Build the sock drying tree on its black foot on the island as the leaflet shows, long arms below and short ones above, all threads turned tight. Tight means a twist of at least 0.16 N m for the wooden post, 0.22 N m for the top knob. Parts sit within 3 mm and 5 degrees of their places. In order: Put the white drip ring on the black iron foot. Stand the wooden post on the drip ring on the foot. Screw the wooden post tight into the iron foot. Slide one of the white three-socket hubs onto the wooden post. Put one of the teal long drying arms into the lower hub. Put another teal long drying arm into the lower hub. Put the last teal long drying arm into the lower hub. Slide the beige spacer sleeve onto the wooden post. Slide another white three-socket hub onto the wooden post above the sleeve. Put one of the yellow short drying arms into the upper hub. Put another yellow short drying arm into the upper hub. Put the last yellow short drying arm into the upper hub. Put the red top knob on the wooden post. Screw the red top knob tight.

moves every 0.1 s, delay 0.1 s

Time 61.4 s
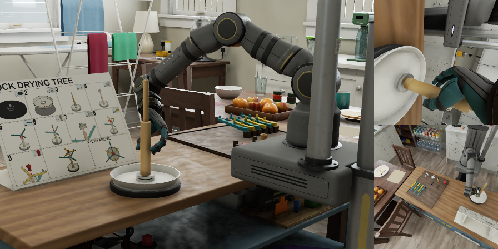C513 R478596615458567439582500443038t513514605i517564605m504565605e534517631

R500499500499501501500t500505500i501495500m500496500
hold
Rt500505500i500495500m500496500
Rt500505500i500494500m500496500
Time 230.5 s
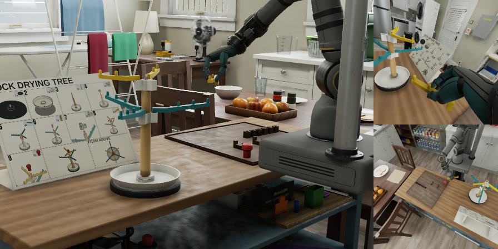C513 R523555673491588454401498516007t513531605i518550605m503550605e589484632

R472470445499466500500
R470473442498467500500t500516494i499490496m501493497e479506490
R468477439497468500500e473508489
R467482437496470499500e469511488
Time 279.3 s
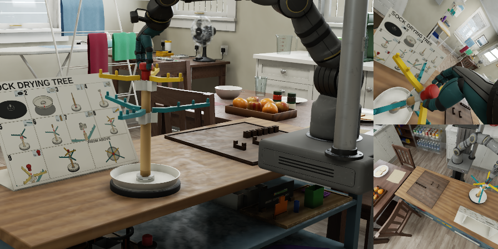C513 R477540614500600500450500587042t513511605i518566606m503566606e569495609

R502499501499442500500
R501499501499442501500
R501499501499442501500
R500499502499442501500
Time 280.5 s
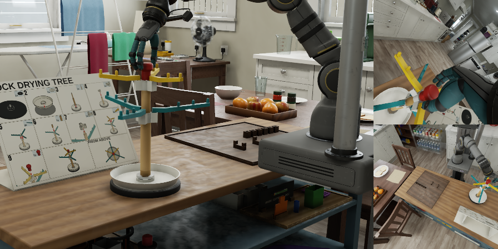C513 R478540613500600500452500412048t512509605i518569606m503570606e566495634

hold
hold
Rt500503500i500498500m500496500
Rt500506500i500495500m500494500
hold
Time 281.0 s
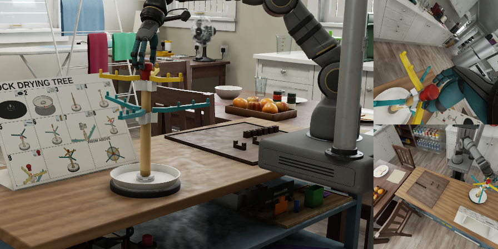C513 R478540614500600500458500409046t513510605i518569606m503569606e564497634

Rt500505500i500495500m500494500
Rt500504500i500494500m500494500
R501499501500502500500t500504500i500494500m500494500
R501499501500508500500t500500499i500494500m500494500
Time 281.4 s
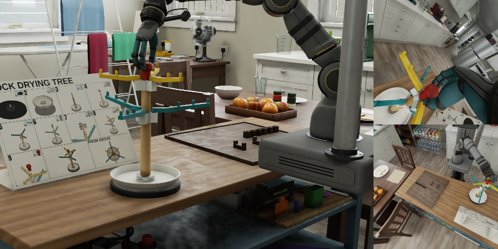C513 R478540614500600500458500409033t513516605i518562606m503561606e564497634

R501499501500516500500t500499500i500494500
R500500501500529500500t500503500i500498500m500498499
R500500501500541500500t501509499i499497499m500497498
R501499502500548500500t502514497i499495498m500496498
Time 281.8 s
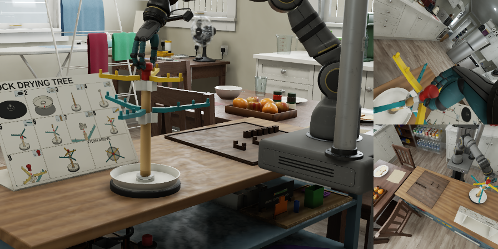C513 R477540613500600500441500419030t512515605i518557606m503558606e569493633

R501499501500551500500t502515497i499493498m500495498
R500499501500551500500t502513497
R500499501500550500500
R500499501500549500500m501494498
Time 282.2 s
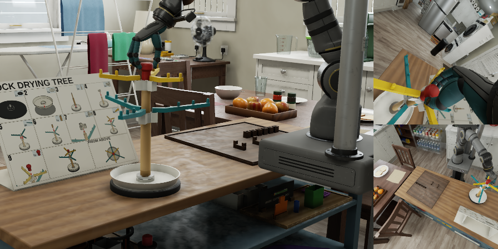C513 R477540614501600500404501471028t512518604i518558605m503558606e579487626

R500499501501550500500
R500499501501551500500
R500499501501551500500e484510475
R500499501501551500500
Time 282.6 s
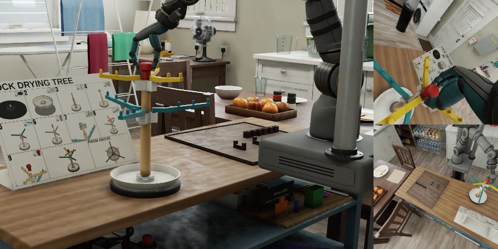C513 R477540614501600499406502534028t512518604i518558605m504559606e580487619

R500499501502552500500
R500499501502552500500
R501500501501550500500
R501500501500540500500
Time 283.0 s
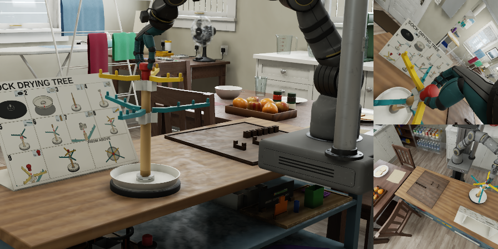C513 R477540614500600499448501585028t512518604i518558605m504558606e570494610

R501500501500528499500
R501499500500515499500
hold
R501499500500502499500
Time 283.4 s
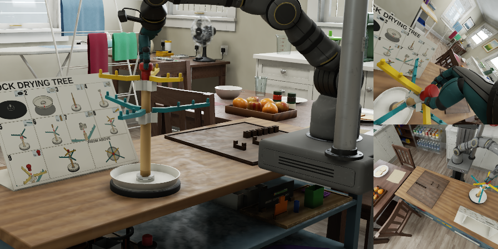C513 R477540614500600500486500599028t512518604i518558605m504559606e560504606

hold
hold
R501500500500500500500
hold
hold
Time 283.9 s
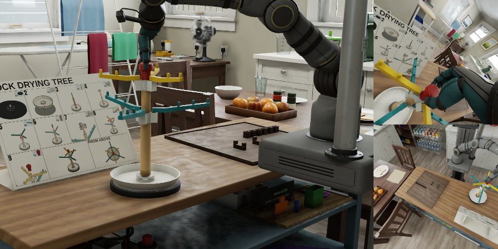C513 R477540614500600500488500599028t512518604i518558605m504559606e559505606

Rt502509499i500494499m500495499
R501499500500499500500t501503500i500498500m500498500
Rt500499500i500501500m500501500
R501500500500498500500t500499500i500501500
R501500501499492500500t500498500i500501500m500502500
R501500501499482500500t500497500i500502500m500502500
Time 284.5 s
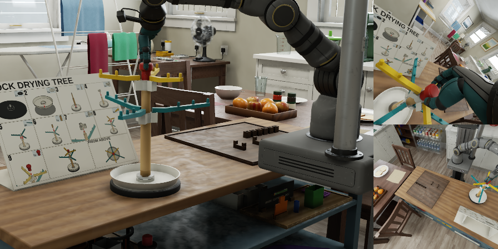C513 R477540614500600500486500599031t512517604i518560606m503560606e559504606

R500499501500466500500t500494500i500507500m500507500
R500499501500453500500t500493500i499510499m500508499
R501499500500445500500t500496500i500507499
R502499500499442500500i500503500
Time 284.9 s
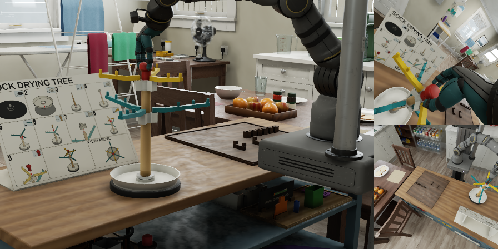C513 R477540614501600500450500587043t512512604i518567606m503567606e569495609

R501499500499442501500
R501499501499442501500i500499500
R501498502499442501500
R501498503499442501500
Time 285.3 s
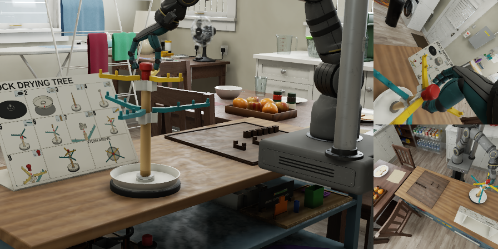C513 R477541613501600500404501529047t512510604i518570606m503570605e580487619

R500498503499442501500
R499499502499442501500
R499499502499441501500
R500498502498443500500
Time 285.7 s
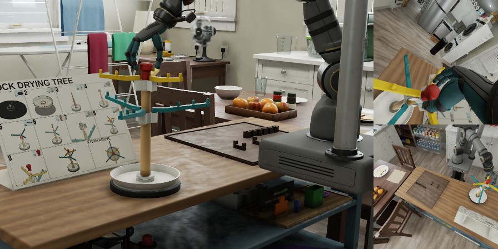C513 R478541613501600501410501456047t512510604i518569605m503570605e578488627

R501498503498454500500
R501499503498467500500
R501500502499482500500
hold
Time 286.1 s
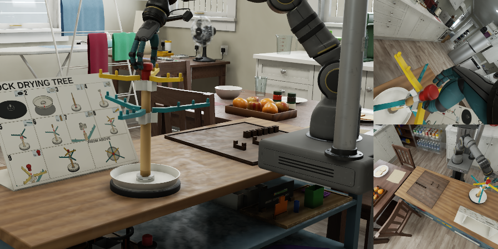C513 R478540614500600500452500412047t512510604i518569605m503570605e566495634

hold
hold
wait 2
Rt501505500i500495500m500495500
R501498501
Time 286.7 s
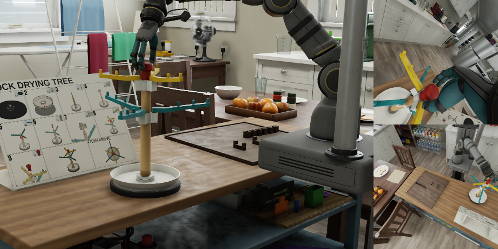C513 R478540614500600500458500409047t512510604i518569605m503570605e564497634

Rt500505500i500495500m500495500
Rt500504500i500495500m500495500
Rt500504500i500495500m500495500
R501500501500502500500t500504500i500495500m500495500
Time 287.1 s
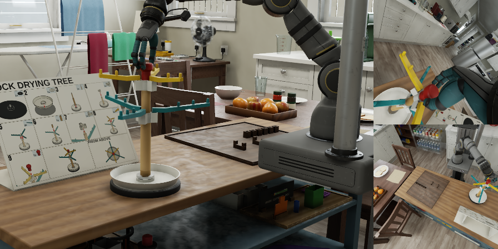C513 R478540614500600500458500409035t513515604i518563605m503563605e564497634

R500500501500507500500t500499500i500495500m500495500
R500499501500515500500i500499500m500495500
R500500501500529500500i500501500m500495500
R501500501500542500500t501513498i500493498m500498499
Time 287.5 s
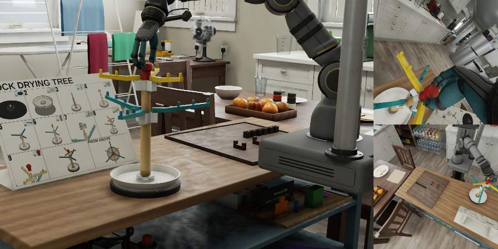C513 R477540614500600500450500413031t512515605i518558605m503558605e566495634

R501499501500549500500t502525494i499485496m500495498
R501499501500551500500t504533489i499480493m500491496
R500499501500551500500t505530489
R500499501500550501500t505531489i499479493m501488496
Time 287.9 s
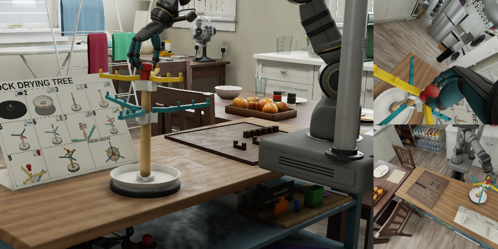C513 R477540614501600500411501455027t511518604i518557605m503558605e577488628

R500499501500550501500
R500499501500550500500
R499499501501551500500
R500500501501551500500
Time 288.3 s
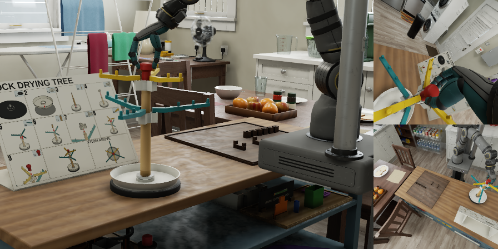C513 R477540614501600499402501518026t511519604i519557605m504558606e581486621

R500500501501552500500e477515473
R500500501501550500500
R500499500502541500500t507531488m500488495
R501499500501529500500
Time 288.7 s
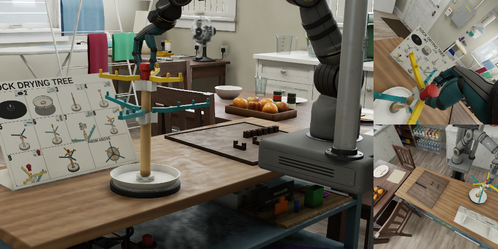C513 R477540614500600499433501575026t510519604i519557605m504558606e574491612

R501500500500516500500
hold
hold
hold
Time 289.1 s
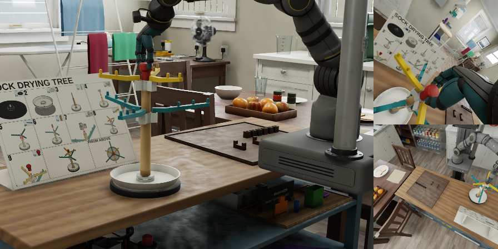C513 R477540614500600500455500589026t511519604i519557605m504558606e568495609

Rt504516496i499489497m500494498
R500499500500499499500t500499500i500499500m500499500
Ri500501500m500501500
R501500500500498500500t500499500i500501500m500501500
R501500500500492500500t501499500i500502500m500502500
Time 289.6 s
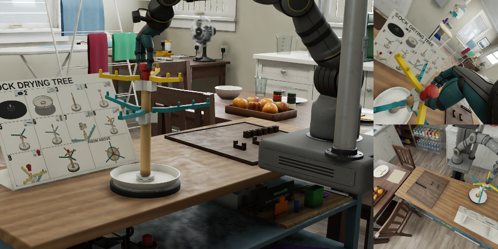C513 R477540614500600500455500589030t510517604i519559606m504560606e568496609

R501500501500482500500t501498500i500502500m500502500
R501500501500466500500t501493499i500508499m500508499
R501499501499452500500t501492500i499510499m500511499
R502498501499444500500t501495500i499507499m500507499
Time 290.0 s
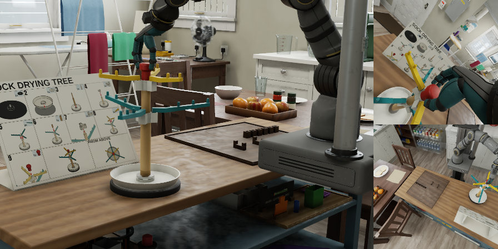C513 R477541613501600500430500571040t511513604i519564605m503565605e573492612

R501498501499441500500i499503500m500502500
R501499501500440501500t501500500m500499500
R500499502499440501500
R501499502499441501500
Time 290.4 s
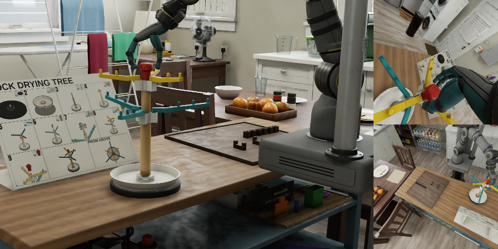C513 R478541613501600500400501503048t512509604i518570605m503570605e581486621

R500498502499441501500
R500498502498440501500
R500499502498442500500
R500499502498452500500
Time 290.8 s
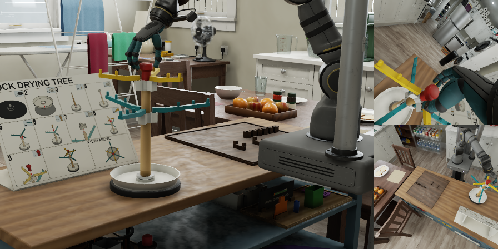C513 R478540613500600501426501433048t512509604i518570605m503569605e575489629

R501499502499466500500
R501499502499482500500
R501500501499493500500
R501500501
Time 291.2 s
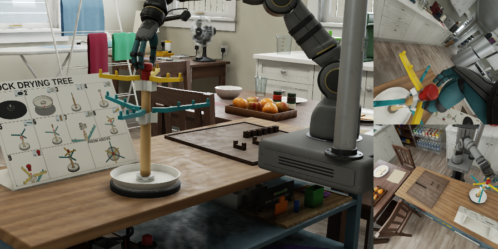C513 R477540614500600500458500409048t512509604i518570605m503569605e564497634

hold
hold
Rt500505500i500495500m500495500
hold
R501499501t500505500i500495500m500495500
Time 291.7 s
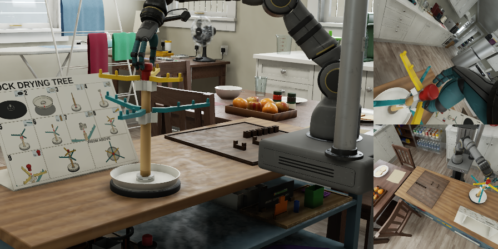C513 R478540614500600500458500409043t512512604i518567605m503567605e564497634

Rt500504500i500495500m500495500
Rt500504500i500495500m500495500
R501499501500501500500i500495500m500495500
R501499501500505500500t500504500i500495500m500495500
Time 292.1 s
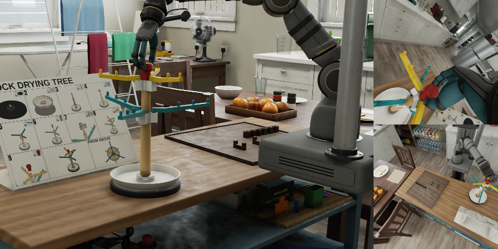C513 R478540614500600500458500409032t513516604i517561605m504561605e564497634

R501499501500510500500t500499500i500495500m500495500
R500500501500520500500t500501500i500499500m500499500
R500500501500528500500t502513497i500493498m500497498
R501500501500533500500t503525493i499487496m500494497
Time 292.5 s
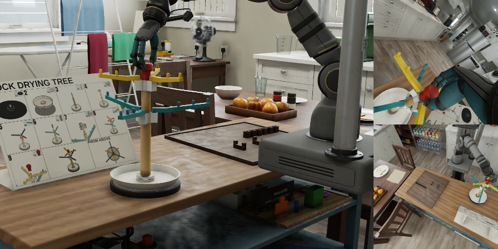C513 R477540614500600500443500418030t512516604i518558606m503558606e567494633

R501499501500533500500t504531489i499482493m500491496
R500499501500527500500
R500499501500519500500t507530489i499481493m501489496
R500499502500510500500
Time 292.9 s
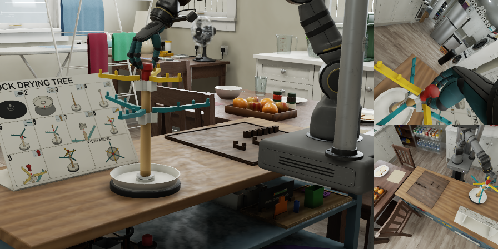C513 R478540613500600500416500446026t509519604i518557605m503558605e575489629

hold
hold
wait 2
Rt509530489
R500499502
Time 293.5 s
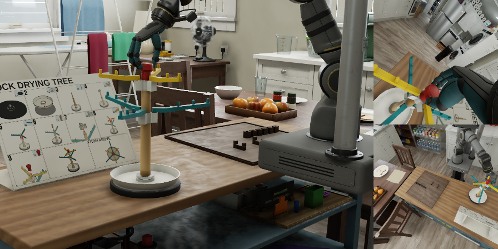C513 R478540614500600500413500451026t510519604i518557605m504558605e577488628

hold
hold
hold
R501499502500506500500
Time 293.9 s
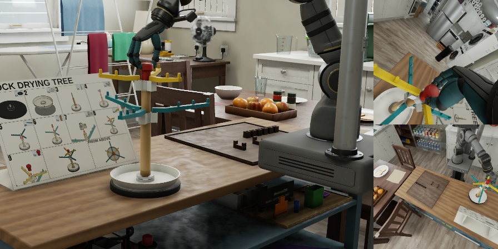C513 R477540614501600500413500450026t511519604i518557605m504558605e577488628

R501499502500512500500
R500499501500521500500
R500499502500528500500
R500499501500533500500
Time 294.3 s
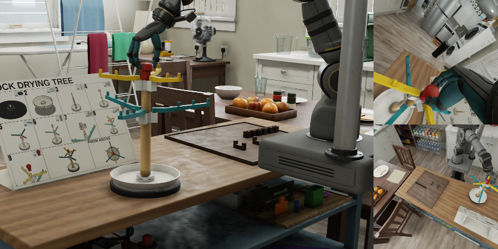C513 R477540614501600500407501463026t511519604i518557605m504558605e578487627

R500499501500533500500
R501499502500528501500
R500498502500520501500t510531489
R500498502500511500500
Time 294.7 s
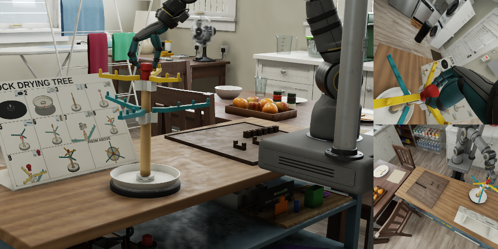C513 R477540614501600500400501502026t510519604i518557605m504558605e581486623

hold
hold
hold
R501499502500505500500
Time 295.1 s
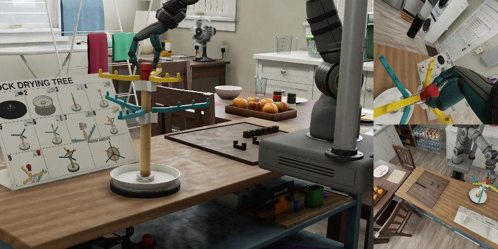C513 R477540614501600500401501511026t510519604i518557605m504558605e581486622

R501499502500509500500
R501499502500516500500t511531488m499489496
R500499502500521500500
R500499501500524500500
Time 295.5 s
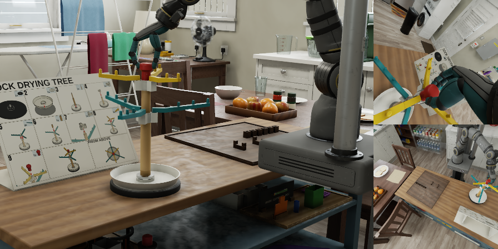C513 R477540614501600500403501524026t510519604i518557605m503558605e581486621

R500499501501524500500
R501499502501520500500
R501499502500515500500
R501499502500509501500t513531488
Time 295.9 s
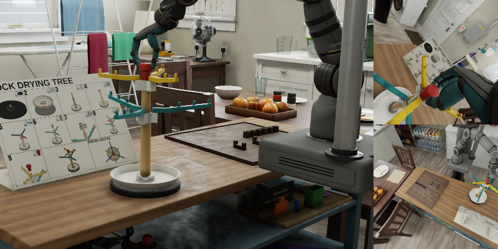C513 R477540614501600500413500549026t510519604i518557605m503558605e579488618

hold
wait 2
Rt511524493i499485496m501492498
R500499501499501500500t504508499i499495499m500497500
Rt500499500i500501500m500501500
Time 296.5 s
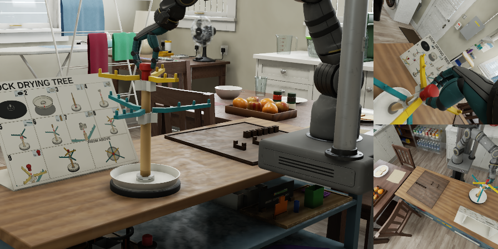C513 R477540614500600500415500553026t510519604i519557605m503558605e578488617

R500498501t500499500
R501492501t501499500i500502500m500502500
R502483501501501499500t501498500i499502500m500502500
R504473501t501494500i499506500m500506500
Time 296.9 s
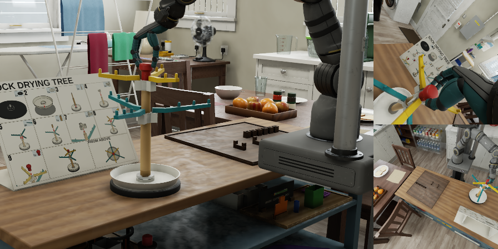C513 R477538614500600499415500553030t509517604i519559605m503559605e578488617

R508467501t502491500i500511500m500511500
R518463502t502488500i500515500m500515500
R527462502501501499500t502486500i500517500m501516500
R536465503i499510500m501510500
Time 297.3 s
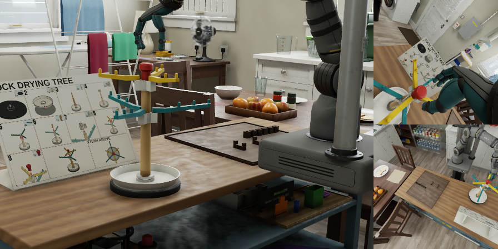C513 R481526614501600500416500554054t511506604i518573606m503573605e581487618

R541471504500500500500t501494500
R540479506i500501500
R535486506499499500500
R521493504
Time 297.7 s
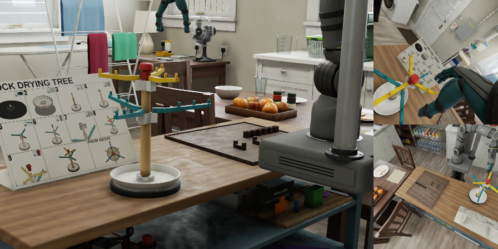C513 R496516615500600501416500554070t512498604i518580605m504580605e593483622

hold
hold
hold
hold
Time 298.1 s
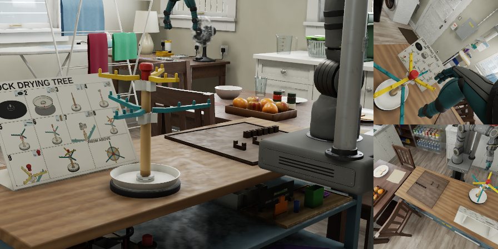C513 R499515616500600500416500554070t512498604i518581605m504580605e598482624

hold
hold
hold
hold
